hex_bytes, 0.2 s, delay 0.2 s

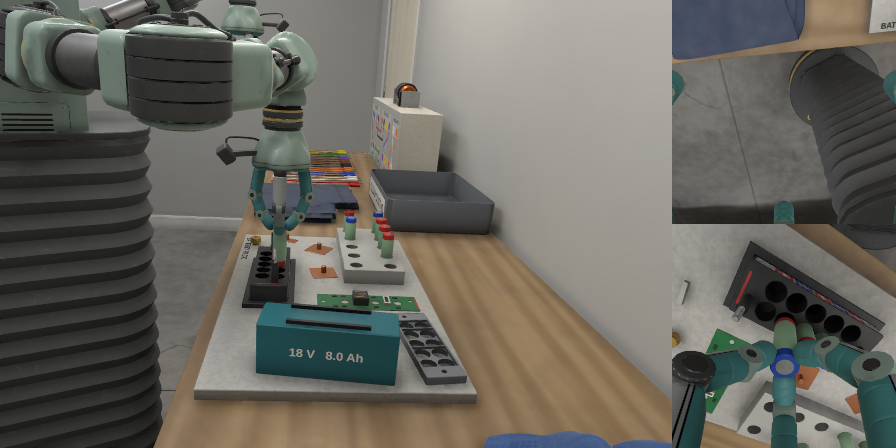R -73 250 772, 0 100 0, -5 0 100, 15, tips 0 -15 146, 14 8 145, -13 8 145. L -211 49 1219, 0 100 0, 47 0 -88, 142, tips 0 82 147, 71 -41 147, -71 -41 147. Base. Camera 379, 2 30 95, 100 -6 0

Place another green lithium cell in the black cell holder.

8017F3802800800800FFC8007ED80681A80D80D7ED80D80D800800800800800800000800800800800800800800800800800800800
